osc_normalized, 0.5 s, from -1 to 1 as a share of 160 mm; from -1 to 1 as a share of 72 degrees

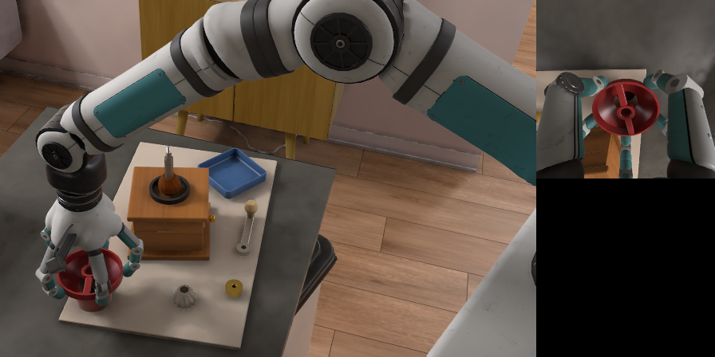R 668 236 71, 0 0 -100, 91 -41 0, 90, tips 0 -54 146, 52 -17 146, 31 43 146, -30 42 146, -50 -16 146. Camera 68 660 868, 43 -63 -65, -78 -62 7

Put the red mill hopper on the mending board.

[0.004, -0.002, 0.008, 0.000, 0.000, -0.005, -0.22, 0.000, -0.059, 0.004, 0.070, -0.019, 0.007, 0.039, 0.058, 0.005, -0.041, 0.054, 0.005, -0.063, -0.018, 0.005]
